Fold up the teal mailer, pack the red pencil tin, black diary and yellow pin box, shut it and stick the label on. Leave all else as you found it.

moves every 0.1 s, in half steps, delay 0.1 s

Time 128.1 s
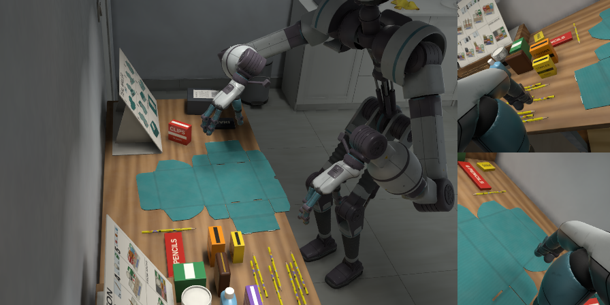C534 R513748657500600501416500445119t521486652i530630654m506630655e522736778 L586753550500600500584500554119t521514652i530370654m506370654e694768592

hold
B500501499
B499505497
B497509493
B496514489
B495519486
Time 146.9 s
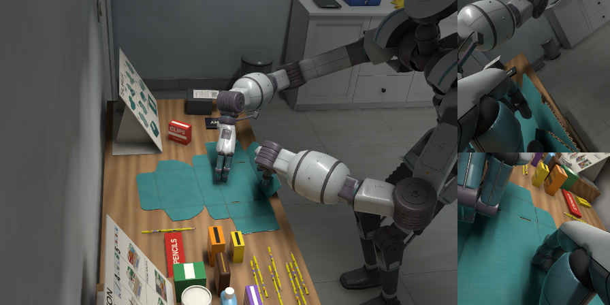C534 R517783636499600500481500402086t519505653i529612654m505610654e584738752 L549775620498598521509521403023t524472633i525412635m508445592e641721520

L469440453502470499500
L456458435502466499500e527470470
L444484422504464501500e526480474
L437504413505466503500e524492481
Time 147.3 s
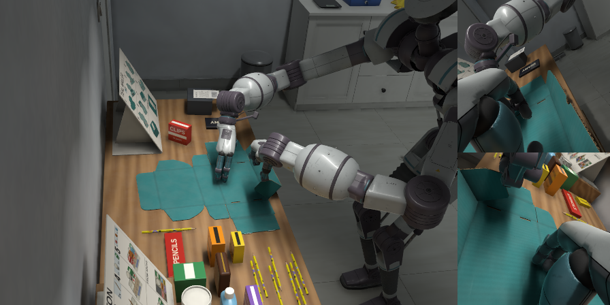C534 R517783636499600500481500402086t519505653i529612654m505610654e584739752 L541762607492598520533521408024t524473634i525412635m508445592e647713513

L433516412504468501500e516498490
L428528418501470498500e501500502
L426540427497474495500e483504513
L425550435494480491500e464506522
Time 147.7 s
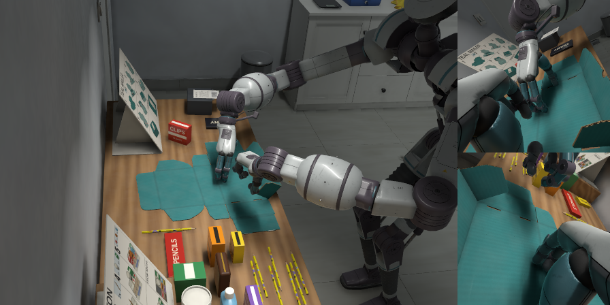C534 R517783636498600500481500402086t519505653i529612654m505610654e584739752 L529765591489597521551523417024t524473634i525412635m508445592e648713512

L424560442491484488500e451506532
L426562449491486488500e446506537
L435560459491488490500e450506538
L460560474494492493500e467512530
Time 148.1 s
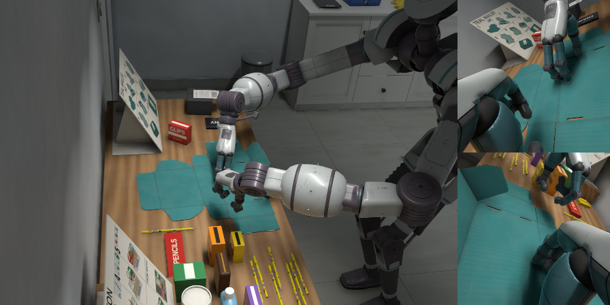C534 R517783636499600500481500402086t519505653i529612654m505610654e584739752 L514775578494599515563515424024t524473634i525412635m508445592e639715518

L478554487495496497500
L491552496
L496546501
L496530501
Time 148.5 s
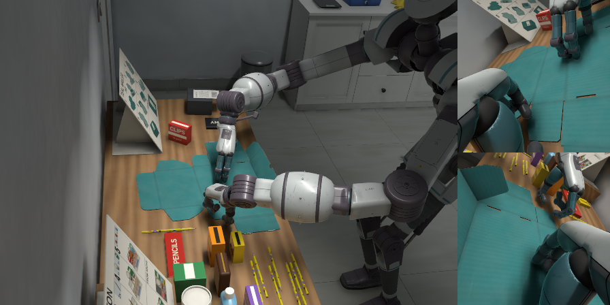C534 R517783636499600500481500402086t519505653i529612654m505610654e584738752 L509786574497599512567511426024t524473634i525412635m508445592e634718524

hold
hold
L493512506
L491510513
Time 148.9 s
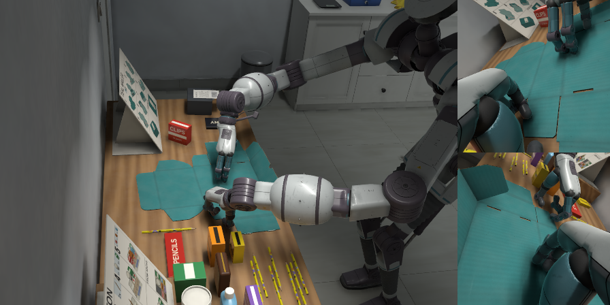C534 R517783636498600500481500402086t519505653i529612654m505610654e584738752 L509788574497599511567511426024t524472633i525412635m508445592e634719524

L491510519
L491510519
L490510517
L489510522t501499500
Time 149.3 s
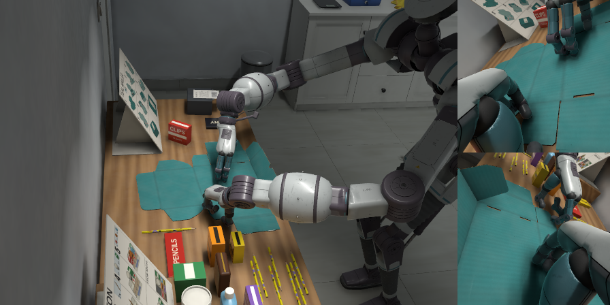C534 R517783636498600500481500402086t519504653i529612654m505610654e584739752 L509788577497599511567510426025t523473634i525412635m508445592e633719525

hold
L492510517t502497499
L492508515504500501500
L492502515506500500500t503496499
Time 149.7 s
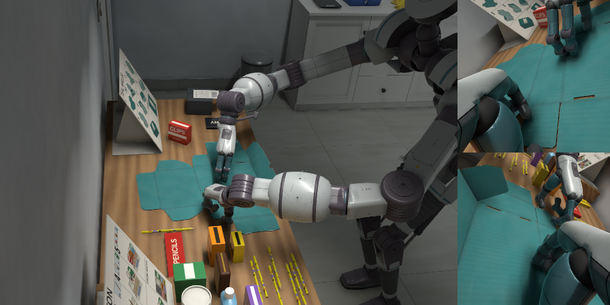C534 R517783635498600500481500402086t519504653i529611654m505610654e584739752 L508788577497599511566510426026t522475634i525412635m508445592e632719525

L492498515509500502500t504495498
L492494515511500503500t504494497
L493492512511498503500t505492496e505502497
L493490514511498503500
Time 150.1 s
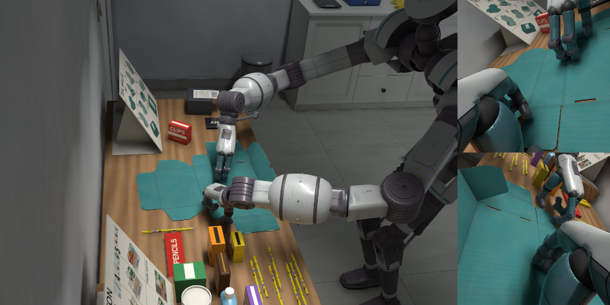C534 R517783635499600500481500402086t519504653i529611654m505610654e584739752 L508786578496599516566515426028t522476635i525412635m508445592e633721525

L492488515513500503500t505491496
L492490517515500502500t505491496
L492490517515498502500t505491497
L493490519513498501500t505491497
